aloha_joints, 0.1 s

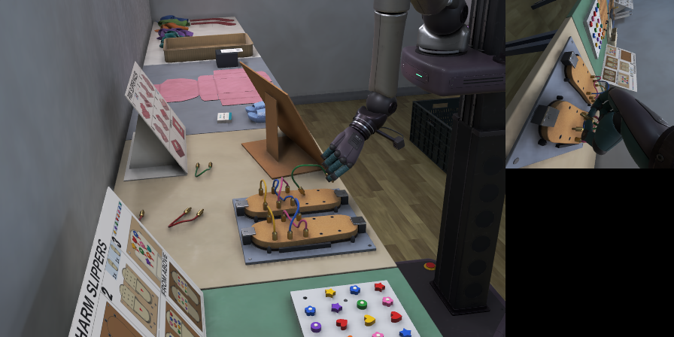R joints -43 62 -5 121 8 -56 -50, 449 238 92, 63 -23 -74, 35 94 0, 1, tips 18 35 107, 19 57 107, 6 45 62, -10 43 56, -22 42 51. Torso joints 827. Base. Camera 758 1440 689, -9 -90 -42, -99 12 -4
[-0.746, 1.089, -0.093, 2.120, 0.144, -0.986, -0.869, 0.01, 0.018, 0.035, 0.107, 0.019, 0.057, 0.107, 0.006, 0.045, 0.062, -0.010, 0.043, 0.056, -0.022, 0.042, 0.051, 0.827, 0.000, 0.000, 0.000]

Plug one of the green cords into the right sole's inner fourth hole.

[-0.688, 1.178, -0.113, 1.970, 0.073, -0.928, -0.851, 0.00, 0.020, 0.045, 0.101, 0.020, 0.049, 0.103, 0.006, 0.045, 0.063, -0.011, 0.043, 0.055, -0.021, 0.041, 0.052, 0.827, 0.000, 0.000, 0.000]
